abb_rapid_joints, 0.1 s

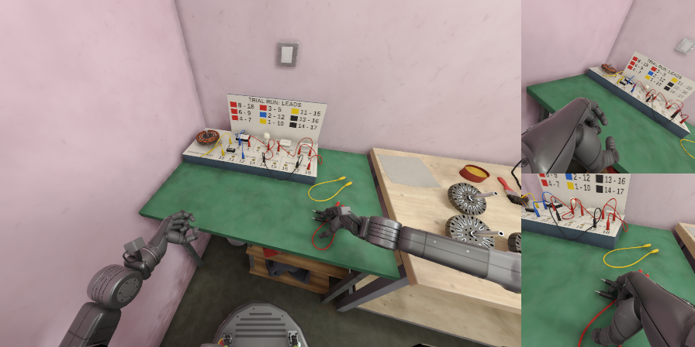R joints 43 71 -78 121 24 -39 103, 389 -228 872, 5 50 -86, 96 -28 -10, 49, tips 15 3 124, 15 91 125, 6 44 74, -10 40 66, -21 39 59. L joints -31 24 8 137 36 -37 61, 342 196 962, 44 -77 -47, -87 -50 0, 11, tips 18 -28 106, 18 -66 108, 7 -43 74, -10 -40 66, -22 -39 59. Torso joints 364. Base. Head 0 45. Camera 72 -1 1459, 71 0 -71, 0 -100 0
T_ROB_R: MoveAbsJ [42.6,71.1,-78.1,121.4,23.7,-39.1,103.4], vmax, fine, tool0;
T_ROB_R: g_MoveTo 49.3;
T_ROB_R: Set_thumb [15.3,2.9,124.3];
T_ROB_R: Set_index [14.7,90.6,125.4];
T_ROB_R: Set_middle [6.4,43.9,73.8];
T_ROB_R: Set_ring [-9.8,40.5,65.9];
T_ROB_R: Set_little [-21.4,39.3,59.4];
T_ROB_L: MoveAbsJ [-31.3,23.6,7.6,137.4,35.6,-37.1,61.2], vmax, fine, tool0;
T_ROB_L: g_MoveTo 11.3;
T_ROB_L: Set_thumb [17.5,-28.5,106.3];
T_ROB_L: Set_index [17.5,-66.1,108.1];
T_ROB_L: Set_middle [6.5,-43.3,73.9];
T_ROB_L: Set_ring [-9.9,-39.9,66.2];
T_ROB_L: Set_little [-21.5,-39.4,59.4];
Set_torso [364.4];
Set_base [0.0,0.0,0.0];
Set_head [0.0,44.9];

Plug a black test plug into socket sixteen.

T_ROB_R: MoveAbsJ [45.7,71.1,-81.5,120.4,23.6,-38.1,104.3], vmax, fine, tool0;
T_ROB_R: g_MoveTo 49.1;
T_ROB_R: Set_thumb [15.1,3.0,124.3];
T_ROB_R: Set_index [15.4,90.7,125.7];
T_ROB_R: Set_middle [6.4,44.2,73.7];
T_ROB_R: Set_ring [-9.8,40.4,65.5];
T_ROB_R: Set_little [-21.2,39.3,59.4];
T_ROB_L: MoveAbsJ [-31.2,23.6,7.7,137.6,35.5,-37.5,61.4], vmax, fine, tool0;
T_ROB_L: g_MoveTo 11.1;
T_ROB_L: Set_thumb [17.5,-28.4,106.3];
T_ROB_L: Set_index [17.9,-66.5,107.8];
T_ROB_L: Set_middle [6.5,-43.3,74.0];
T_ROB_L: Set_ring [-9.9,-39.8,66.2];
T_ROB_L: Set_little [-21.5,-38.7,59.3];
Set_torso [362.7];
Set_base [0.1,0.1,0.0];
Set_head [-0.1,44.9];
